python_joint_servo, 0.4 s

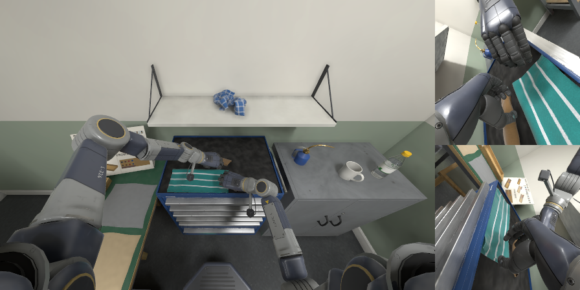R joints 25 4 -32 90 -134 57 89, 487 -52 1027, 49 9 -87, 19 96 21, 34, tips 15 22 124, 21 71 125, 4 71 125, -13 71 121, -28 74 109. L joints 12 86 -141 60 16 19 50, 587 23 1037, 38 -4 -93, 2 100 -3, 34, tips 15 -22 124, 21 -71 125, 4 -71 125, -13 -72 122, -28 -73 109. Torso joints 836. Base. Head 0 46. Camera 116 0 1698, 70 0 -72, 0 -100 0
right.servo_j([0.439, 0.067, -0.564, 1.568, -2.337, 0.988, 1.554])
right.gripper.move(0.034)
right.move_thumb(0.015, 0.022, 0.124)
right.move_index(0.021, 0.071, 0.125)
right.move_middle(0.004, 0.071, 0.125)
right.move_ring(-0.013, 0.071, 0.121)
right.move_little(-0.028, 0.074, 0.109)
left.servo_j([0.209, 1.506, -2.470, 1.049, 0.274, 0.332, 0.866])
left.gripper.move(0.034)
left.move_thumb(0.015, -0.022, 0.124)
left.move_index(0.021, -0.071, 0.125)
left.move_middle(0.004, -0.071, 0.125)
left.move_ring(-0.013, -0.072, 0.122)
left.move_little(-0.028, -0.073, 0.109)
torso.move(0.836)
base.move(0.000, 0.000, 0.000)
head.move(0.002, 0.798)

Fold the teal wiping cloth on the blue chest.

right.servo_j([0.458, 0.143, -0.685, 1.505, -2.350, 1.000, 1.505])
left.servo_j([0.060, 1.409, -2.407, 0.886, 0.090, 0.319, 1.059])
left.move_little(-0.028, -0.074, 0.109)
